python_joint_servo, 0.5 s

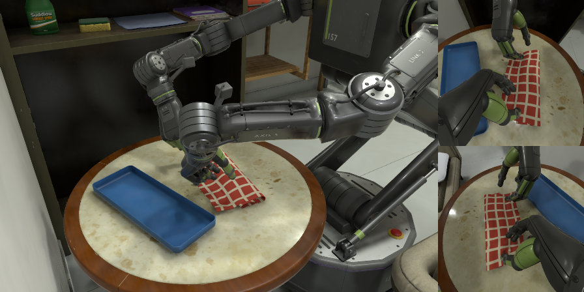R joints 67 20 -68 59 98 -82 -12, 498 -60 631, -61 4 -79, 47 82 -32, 33, tips 15 23 125, 24 71 126, 6 71 126, -10 40 65, -22 39 59. L joints 70 15 -65 43 97 -92 -29, 521 96 638, -60 5 -80, -35 88 32, 35, tips 15 -22 124, 24 -72 125, 6 -72 125, -10 -40 65, -22 -39 60. Torso joints 175. Base. Camera 831 655 1087, -41 -76 -51, -88 48 -1
right.servo_j([1.169, 0.356, -1.185, 1.027, 1.716, -1.438, -0.214])
right.gripper.move(0.033)
right.move_thumb(0.015, 0.023, 0.125)
right.move_index(0.024, 0.071, 0.126)
right.move_middle(0.006, 0.071, 0.126)
right.move_ring(-0.010, 0.040, 0.065)
right.move_little(-0.022, 0.039, 0.059)
left.servo_j([1.228, 0.270, -1.137, 0.750, 1.695, -1.602, -0.502])
left.gripper.move(0.035)
left.move_thumb(0.015, -0.022, 0.124)
left.move_index(0.024, -0.072, 0.125)
left.move_middle(0.006, -0.072, 0.125)
left.move_ring(-0.010, -0.040, 0.065)
left.move_little(-0.022, -0.039, 0.060)
torso.move(0.175)
base.move(0.000, 0.000, 0.000)

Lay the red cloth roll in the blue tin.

right.servo_j([1.153, 0.573, -1.235, 1.504, 1.454, -1.242, 0.219])
right.gripper.move(0.066)
right.move_thumb(0.015, 0.006, 0.124)
right.move_index(0.024, 0.087, 0.125)
right.move_middle(0.006, 0.087, 0.125)
right.move_ring(-0.010, 0.040, 0.066)
right.move_little(-0.021, 0.039, 0.059)
left.servo_j([1.171, 0.567, -1.181, 1.337, 1.547, -1.337, -0.090])
left.gripper.move(0.066)
left.move_thumb(0.015, -0.006, 0.124)
left.move_index(0.024, -0.087, 0.125)
left.move_middle(0.006, -0.087, 0.125)
left.move_ring(-0.010, -0.040, 0.066)
left.move_little(-0.021, -0.039, 0.059)
